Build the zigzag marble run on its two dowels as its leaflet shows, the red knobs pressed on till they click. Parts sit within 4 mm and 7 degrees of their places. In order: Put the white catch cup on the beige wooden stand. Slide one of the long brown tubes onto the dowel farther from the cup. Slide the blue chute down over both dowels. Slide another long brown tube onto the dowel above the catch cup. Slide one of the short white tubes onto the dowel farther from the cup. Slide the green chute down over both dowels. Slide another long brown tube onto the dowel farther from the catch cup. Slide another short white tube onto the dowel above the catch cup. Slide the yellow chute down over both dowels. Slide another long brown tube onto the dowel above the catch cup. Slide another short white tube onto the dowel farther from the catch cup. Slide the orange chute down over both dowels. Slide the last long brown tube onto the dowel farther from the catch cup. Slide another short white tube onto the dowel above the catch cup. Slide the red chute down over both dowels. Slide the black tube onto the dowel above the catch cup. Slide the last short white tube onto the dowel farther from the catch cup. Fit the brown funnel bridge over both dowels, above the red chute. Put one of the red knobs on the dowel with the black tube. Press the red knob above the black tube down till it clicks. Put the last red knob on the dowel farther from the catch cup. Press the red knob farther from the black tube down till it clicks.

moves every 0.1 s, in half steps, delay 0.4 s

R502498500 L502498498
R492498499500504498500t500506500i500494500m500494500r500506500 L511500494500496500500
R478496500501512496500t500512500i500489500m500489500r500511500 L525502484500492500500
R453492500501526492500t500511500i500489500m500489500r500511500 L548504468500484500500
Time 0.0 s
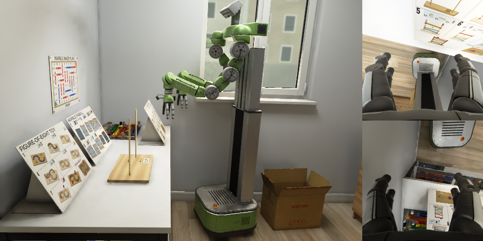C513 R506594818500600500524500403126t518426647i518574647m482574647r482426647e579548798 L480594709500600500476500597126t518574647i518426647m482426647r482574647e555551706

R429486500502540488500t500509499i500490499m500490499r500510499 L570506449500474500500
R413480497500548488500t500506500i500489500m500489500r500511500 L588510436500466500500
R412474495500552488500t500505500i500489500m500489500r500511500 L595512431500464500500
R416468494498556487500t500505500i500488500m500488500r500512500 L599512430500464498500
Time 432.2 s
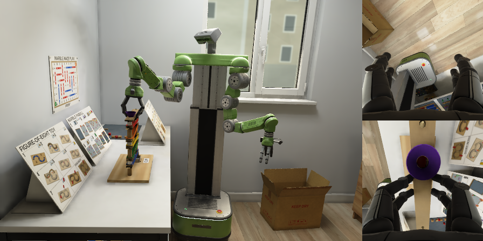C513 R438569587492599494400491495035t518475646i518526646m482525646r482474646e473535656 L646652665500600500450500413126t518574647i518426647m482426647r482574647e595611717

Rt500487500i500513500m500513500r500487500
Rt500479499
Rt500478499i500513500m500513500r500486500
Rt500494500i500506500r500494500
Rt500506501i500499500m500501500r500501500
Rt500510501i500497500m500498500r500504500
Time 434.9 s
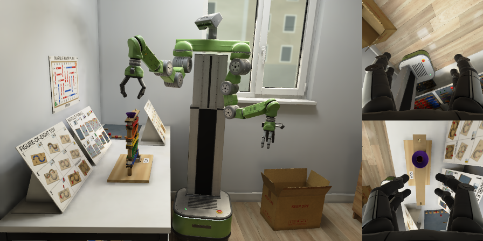C513 R438543587492599494400491495054t518465646i518535646m482535646r482465646e473511656 L646625664500600500450500413126t518574647i518426647m482426647r482574647e594586717

hold
hold
hold
R495504516503496499500t500501500i500499500m500498500
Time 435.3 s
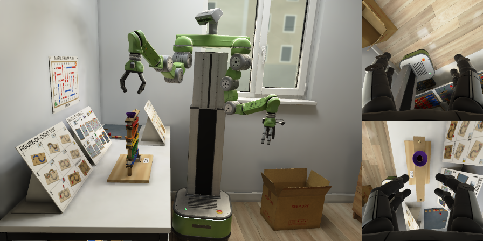C513 R438538587492599494400492495054t518465646i518535646m482535646r482465646e473504656 L646620665500600500450500413126t518574647i518426647m482426647r482574647e594578718

R487512532506490501500t500504500i500496500m500495500r500504500
R477522556511480502500t500505500
R467532576513474501500t500505500i500495500m500495500r500504500
R461540593514470500500t500504500i500496500m500495500r500504500
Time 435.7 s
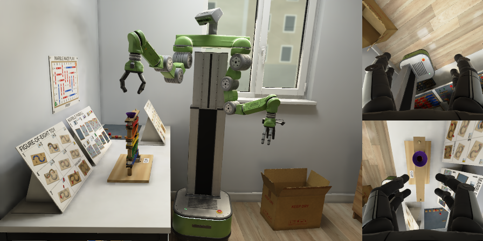C513 R438538587492599494400492495054t518465646i518534646m482535646r482465646e473504656 L646620664500600500450500413126t518574647i518426647m482426647r482574647e594578718

R458542601514466500500t500504500i500496500r500504500
R461544605512464500500i500497500m500497500r500504500
R462546606509464501500i500497500m500496500e503542568
R464548607507464500500t500509498i500486497m500485496r500514497e505542571
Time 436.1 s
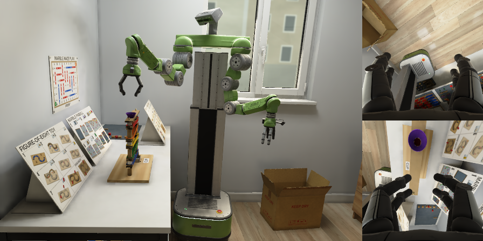C513 R432544599491600500403491479044t518470646i518530646m482530647r482468646e472509662 L646620665500600500450500413126t518574647i518426647m482426647r482574647e594578718

R466550608506464499500t500501500i500499500m500498500r500501500e504554569 Le501500498
R467550609504464498500t500498501i500502501m500504501r500499501
R466550608502462497500
R466552608499462494500
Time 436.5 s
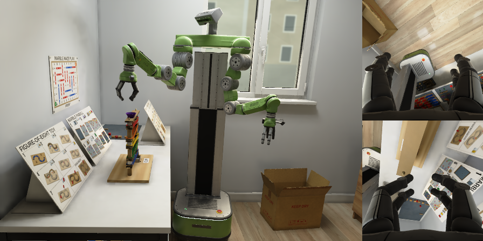C513 R424554621490599504411493454036t518474646i518526646m482525646r482473646e471519675 L646620665500600500450500413126t518574647i518426647m482426647r482574647e594578718

R468554608497464493500
R470552609498466492500
R471554607496466491500
R470556606496466488500e498528548
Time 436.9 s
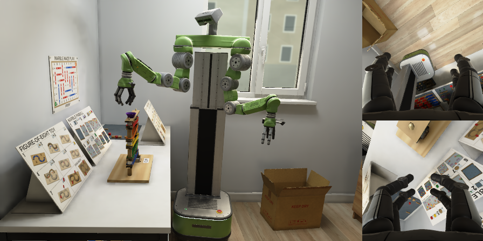C513 R416565643491600502427494432035t518474647i518525647m482525647r482475646e472531690 L646620665500600500450500413126t518574647i518426647m482426647r482574647e594578718

R468558605496466488500e494516543
R468560605497466489500e488510538
R471564604498466487500e482510533
R469564603498466485500e472502530
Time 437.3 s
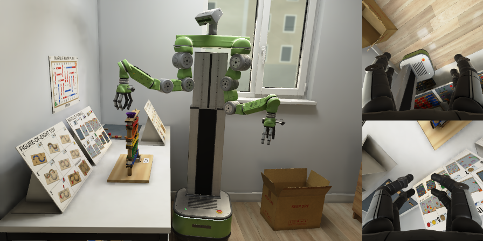C513 R410576665497600496446495416036t518474647i518525647m482526647r482474647e473542703 L646620665500600500450500413126t518574647i518426647m482426647r482574647e594578718

R467566602498466485500e464502527
R466568601500468486500
R467570599500470486500
R466572597500470486500
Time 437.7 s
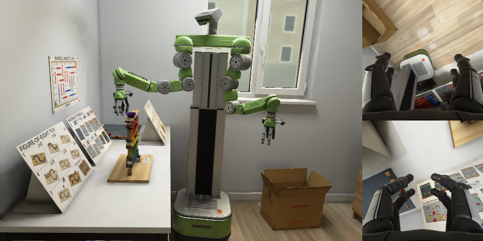C513 R403589687508599494468497405036t518474647i518525647m482526647r482474647e471545711 L646620665500600500450500413126t518574647i518426647m482426647r482574647e594578718

R465574594502472485500
R467572588504474486500
R469566580505476489500
R477550559503482495500
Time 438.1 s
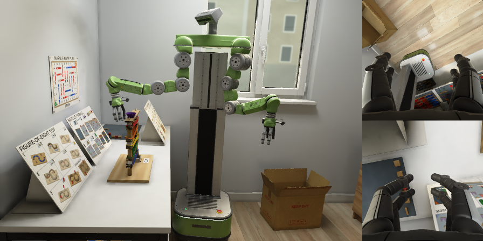C513 R397604708522597496491498400036t518474647i518525647m482526647r482474647e461547717 L646620665500600500450500413126t518574647i518426647m482426647r482574647e594578718

R485530535504490498500
R494514517
R497504508502498501500 L503500499
hold
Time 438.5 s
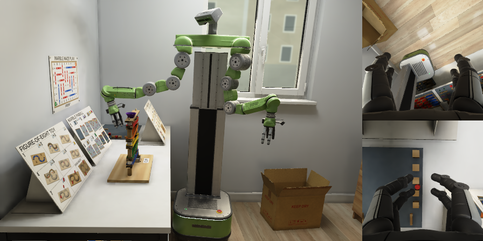C513 R390620726534594502508499400036t518474647i518525647m482526647r482474647e447550723 L646620665500600500450500413126t518574647i518426647m482426647r482574647e594578718

hold
hold
hold
hold
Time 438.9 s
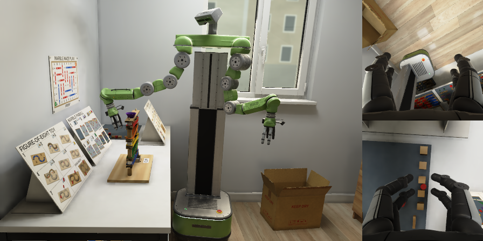C513 R389623730535594504512500401036t518474647i518525647m482526647r482474647e443550724 L646620665500600500450500413126t518574647i518426647m482426647r482574647e594578718

R501498498
R502498497
hold
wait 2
R500506500500502500500
